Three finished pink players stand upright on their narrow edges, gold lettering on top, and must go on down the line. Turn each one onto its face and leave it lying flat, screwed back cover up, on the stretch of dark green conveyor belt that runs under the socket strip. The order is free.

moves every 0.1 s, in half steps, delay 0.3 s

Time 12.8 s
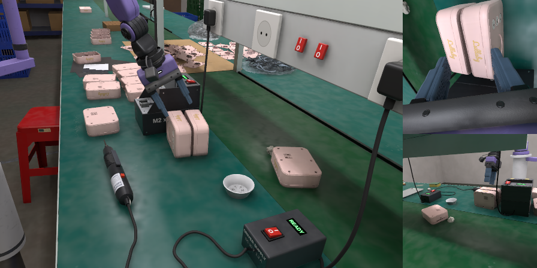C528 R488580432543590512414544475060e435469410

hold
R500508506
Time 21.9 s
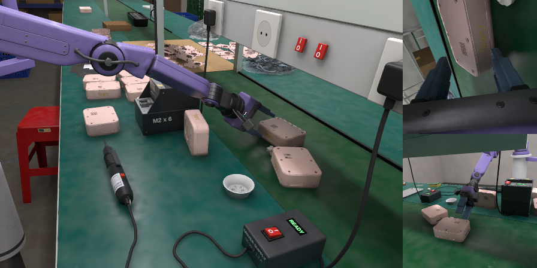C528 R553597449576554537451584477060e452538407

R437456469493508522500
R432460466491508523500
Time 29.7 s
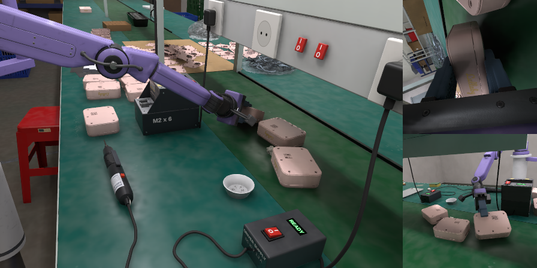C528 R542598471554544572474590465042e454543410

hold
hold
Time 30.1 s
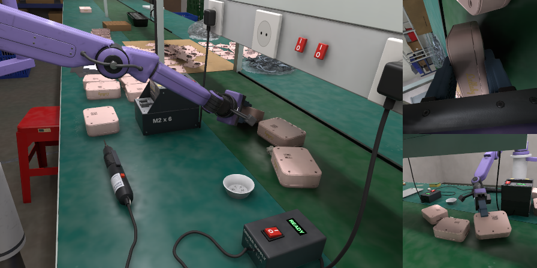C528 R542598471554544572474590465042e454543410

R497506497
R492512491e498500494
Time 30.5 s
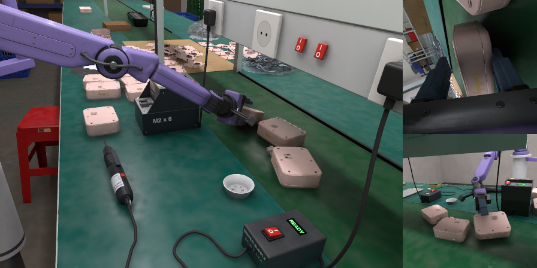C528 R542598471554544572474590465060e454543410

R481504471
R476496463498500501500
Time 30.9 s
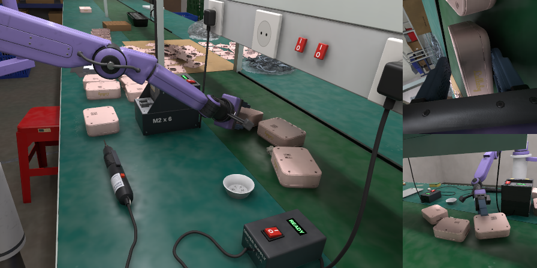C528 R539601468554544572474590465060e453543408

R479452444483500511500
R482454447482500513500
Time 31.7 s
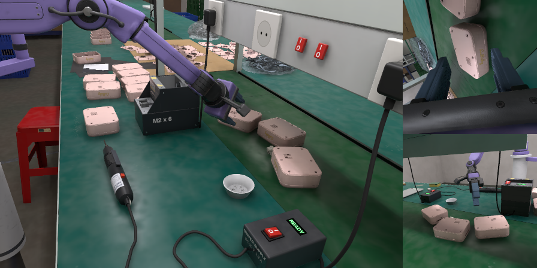C528 R531588448548560563464580452060e449515397

hold
hold
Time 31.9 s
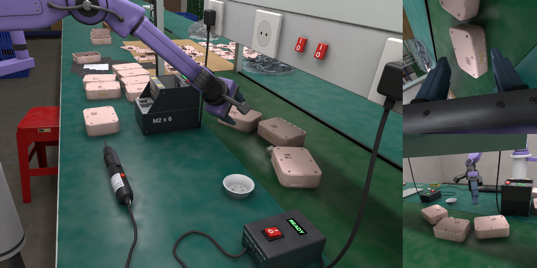C528 R530587447548561563463579451060e450514397

hold
hold
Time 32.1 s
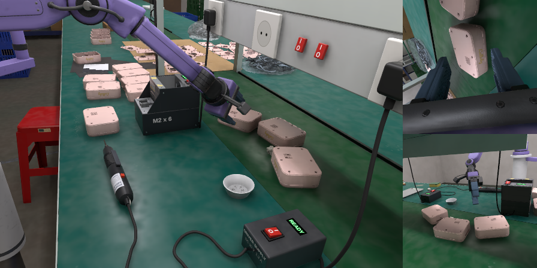C528 R530587448548561563463579451060e450514397

hold
hold
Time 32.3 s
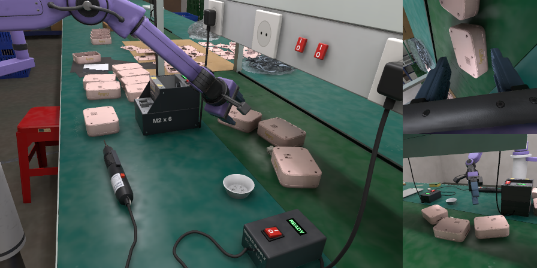C528 R530587448548561563463579451060e450514397

hold
hold
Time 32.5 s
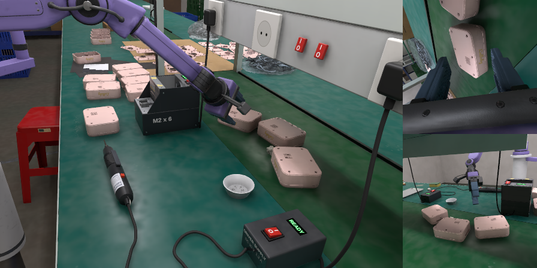C528 R530587448548561563463579451060e450514397

hold
hold
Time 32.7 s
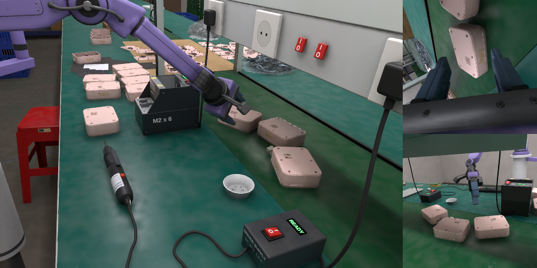C528 R530587448548561563463579451060e450514397

done
